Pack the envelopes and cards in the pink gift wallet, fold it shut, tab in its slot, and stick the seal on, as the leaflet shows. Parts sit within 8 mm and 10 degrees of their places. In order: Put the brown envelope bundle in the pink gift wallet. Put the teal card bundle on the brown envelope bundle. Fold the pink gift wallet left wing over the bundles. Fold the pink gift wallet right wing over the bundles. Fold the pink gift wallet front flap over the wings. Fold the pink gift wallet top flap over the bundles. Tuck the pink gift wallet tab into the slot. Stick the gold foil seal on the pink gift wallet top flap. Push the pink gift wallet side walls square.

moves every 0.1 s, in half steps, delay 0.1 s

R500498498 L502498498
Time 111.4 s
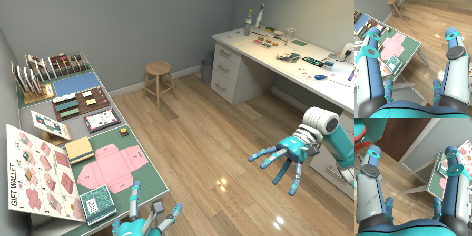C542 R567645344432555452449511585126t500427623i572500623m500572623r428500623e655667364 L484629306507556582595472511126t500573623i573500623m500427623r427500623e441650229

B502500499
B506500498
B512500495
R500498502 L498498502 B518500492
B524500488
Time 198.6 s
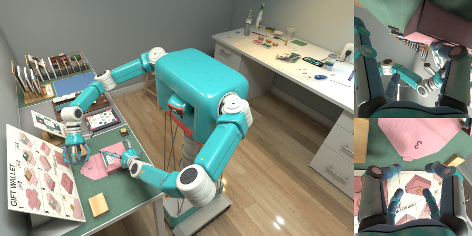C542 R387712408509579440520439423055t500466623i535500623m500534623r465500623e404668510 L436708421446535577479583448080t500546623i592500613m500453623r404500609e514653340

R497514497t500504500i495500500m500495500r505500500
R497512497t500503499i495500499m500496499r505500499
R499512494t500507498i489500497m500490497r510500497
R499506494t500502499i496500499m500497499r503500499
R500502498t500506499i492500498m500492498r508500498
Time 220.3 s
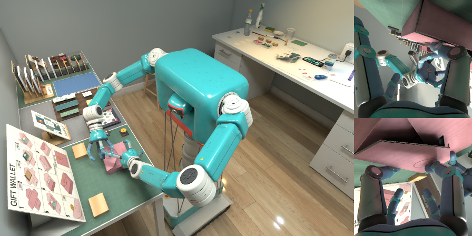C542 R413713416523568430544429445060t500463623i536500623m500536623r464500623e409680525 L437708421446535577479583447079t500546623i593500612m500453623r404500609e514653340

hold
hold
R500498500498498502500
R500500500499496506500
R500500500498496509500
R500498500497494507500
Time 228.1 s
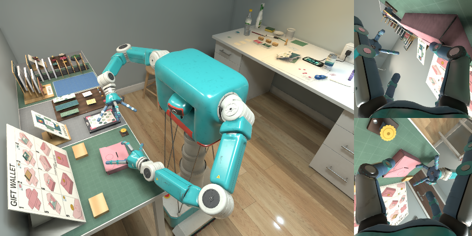C542 R425696467532564431532424444079t500452623i595500609m500544623r404500609e422657575 L439706418430524567506596472078t500545623i593500611m500453623r404500609e531674339

R504508518t500499500i501500499m500498500
R503508516t500505499i501500500m500492499r501500500
R503510514t500503500i501500499m500497500r500500499 Lt500505500
R501510512t500508500m500495500
R500512510502502498500t500502500 Lt500506501
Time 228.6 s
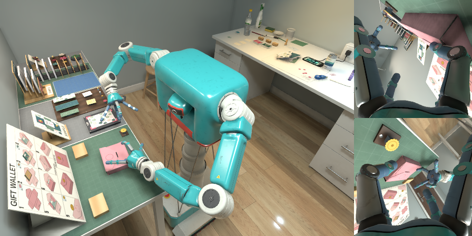C542 R426699471533564431531423444066t500458623i594500610m500537623r407500612e425656578 L439706418430524567506596472079t500546623i593500611m500453623r404500609e531674339

R500514508t500505500i501500499m500492499r498500498
R499516506t500505500i503500497m500496500r496500497
R499516504t500509500m500496500e502504500 Lt500506500
R499516504500500498500t500502500e502506500
R499516504t500505499i502500498m500492499r499500499
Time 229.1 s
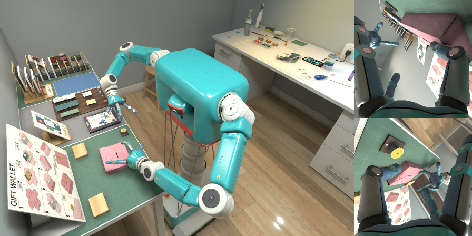C542 R425703473534564431530423443052t500466623i593500612m500531623r406500610e426658579 L439706418430524567506596472079t500546624i593500611m500453623r404500609e531673339

R499518504t500505500i503500497m500496500r498500498
R497518505502500500500t500505500 Lt500507499
R498516502t500504501m500500501
R500512500500500498500t500501500m500498500
Rt500505498i503500498m500491497r499500499 L502504500
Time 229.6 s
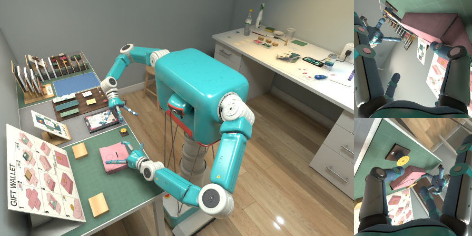C542 R425708473534564431529423443042t500471623i592500612m500527623r406500611e426661578 L439706418430524567506596472080t500546623i593500611m500453623r404500609e531674339

R500500502t500503499i504500496m500497499r498500498
Rt500507498i502500498m500493498r499500499 Lt500507500
Rt500499501i503500498m500505502r497500497
R500500500t500501501m500502502
R500512500m500499500r497500497
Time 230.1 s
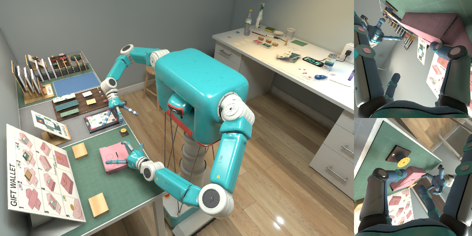C542 R425709473535564431528423443036t500475622i596500608m500524622r407500611e427661578 L439706418430523567506596472079t500546623i593500611m500453623r404500609e531674339

R502526500502500502500m500498501
R502532502t500501500m500498500
R500532500t500505498i499500500m500493498r498500498
R502526498t500504500i501500499m500497500r496500496 Lt500508501
R503520495i502500498m500497501
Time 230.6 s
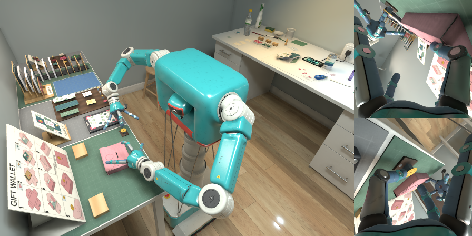C542 R425717473534565432529424442026t500479622i593500611m500518622r408500612e427666577 L439706418430524567506596472079t500546623i594500611m500453623r404500609e531674339

R505514495t500502501 Li503500497
R505508493t500501500m500498499 Lt500508500
R503504493t500505498i501500499m500492496r498500498
Rt500504500i503500497m500495500r496500497
R500502500t500503501m500498501
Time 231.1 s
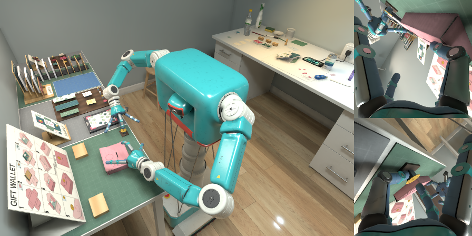C542 R426720472534565432529424442017t500484622i593500611m500514621r408500612e427669576 L439706418430524567506596472079t500546624i593500611m500453623r404500609e531674339

Rt500502501m500499502 Lt500508499
R500500502t500504501i503500497m500497501
Rt500505500m500496500
Rt500505500
Rt500503498m500494497r499500499 Lt500509500
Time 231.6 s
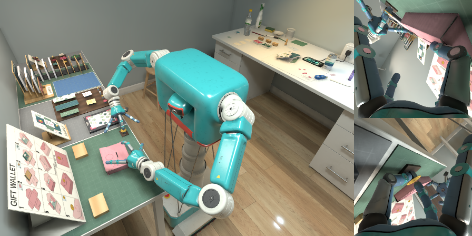C542 R426720472534565432529424442008t500489623i593500612m500511623r405500610e427669576 L439706418430524567506596472080t500546623i593500611m500453623r404500609e531674339

Rt500501500m500499500r498500498
R500498502t500503499i503500497m500495498r499500499
R498498502t500501501m500499501r498500498
R498500502t500504501i504500497m500497501
Rt500504501
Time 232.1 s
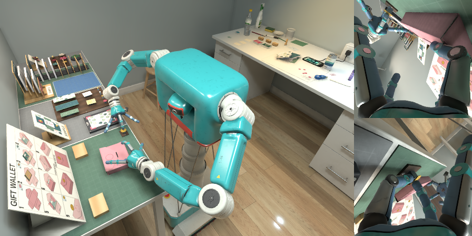C542 R425720472534565432529424442002t500492623i593500612m500507623r406500610e428669576 L439706418430523567506596472080t500547623i593500611m500453623r404500609e531674339

Rt500505500m500496501
R502496500t500502498m500496498r498500498
R502496500t500505496i499500501m500491494r500500499
Rt500508493i495500504m500487490r503500502
R500496500t500508494m500489492r505500504
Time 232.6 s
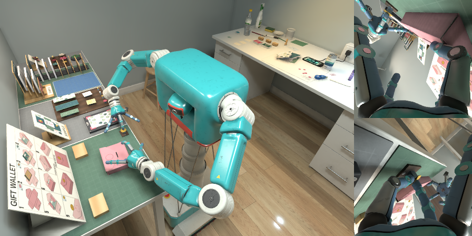C542 R425720472534565432529424442000t500494623i595500610m500505622r408500613e428669576 L439706418430523567506596472080t500547623i593500611m500453623r404500609e531674339

R500494500t500509495i495500504m500488493r505500503
R500494500t500508496i495500504m500489494r503500502
R500490500i495500504r502500501
R500482500i494500504 Lt500508499
R502474498i494500504
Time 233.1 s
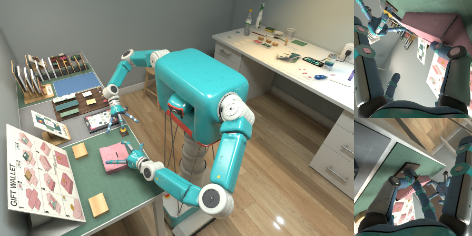C542 R425718472534565432529424442000t500495622i587500616m500505622r418500619e427668576 L439706418430523567506596472080t500547623i593500611m500453623r404500609e531674339

R502468491r497500498
R499468466505500503500i496500503 Lt500508500
R495472440509500504500
R492474428510500506500i499500501r497500498
R492476428510502506500i502500499 Lt500507500
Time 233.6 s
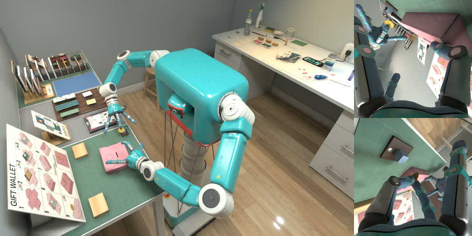C542 R424711461532569435531428438000t500495622i582500620m500505622r418500619e419669567 L439706418430523567506596472080t500547623i593500611m500453623r404500609e531674339

R492478428511502506500
R492480428511500504500
R493486430511500504500
R494490434511500506500 L502504500
R494496436510500506500
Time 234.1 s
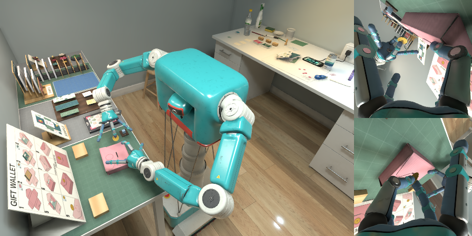C542 R422707442529577443534436431000t500495622i584500618m500505622r418500619e409672545 L439706418430524567506596472080t500547623i593500611m500453623r404500609e531674339

R495500438510500506500 Lt500507501
R493502440510500506500
R493504440511500506500
R493504438511500506500 Lt500507500
R493504442510500506500
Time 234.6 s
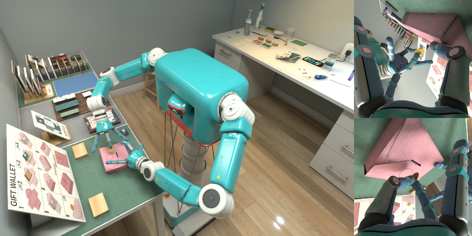C542 R420709425525584451537445425000t500495622i584500618m500505622r418500619e405672523 L439706418430524567506596472079t500546624i594500611m500453623r404500609e531674339

R497502466
hold
hold
hold
R503508497496500499500 Lt500507499
